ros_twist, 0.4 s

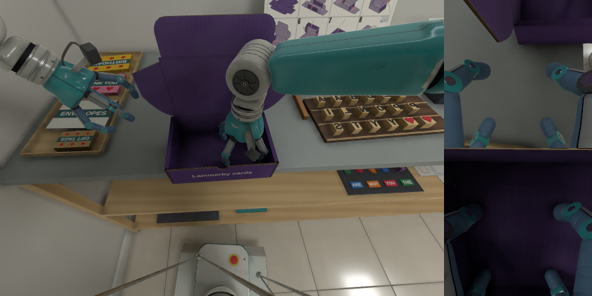R 401 -33 815, 0 0 -100, 61 79 0, 94, tips 0 -54 123, 54 0 123, 0 53 123, -54 0 123. L 425 241 908, 17 -50 -85, -65 -70 29, 77, tips 0 45 123, 45 0 123, 0 -45 123, -45 0 123. Base. Head 3 56. Camera 146 3 1184, 57 2 -82, 4 -100 0

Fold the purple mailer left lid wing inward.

right_twist: {linear: {x: 0.000, y: 0.000, z: 0.000}, angular: {x: 0.00, y: 0.00, z: 0.00}}
right_gripper: {position: 0.094}
right_thumb: {thumb_x: 0.000, thumb_y: 0.000, thumb_z: 0.000}
right_index: {index_x: 0.000, index_y: 0.000, index_z: 0.000}
right_middle: {middle_x: 0.000, middle_y: 0.000, middle_z: 0.000}
right_ring: {ring_x: 0.000, ring_y: 0.000, ring_z: 0.000}
left_twist: {linear: {x: -0.060, y: -0.099, z: 0.014}, angular: {x: 0.02, y: -0.10, z: 0.03}}
left_gripper: {position: 0.077}
left_thumb: {thumb_x: 0.000, thumb_y: 0.000, thumb_z: 0.000}
left_index: {index_x: 0.000, index_y: 0.000, index_z: 0.000}
left_middle: {middle_x: 0.000, middle_y: 0.000, middle_z: 0.000}
left_ring: {ring_x: 0.000, ring_y: 0.000, ring_z: 0.000}
cmd_vel: {linear: {x: 0.000, y: 0.000}, angular: {z: 0.000}}
head: {pan: 0.00, tilt: 0.00}
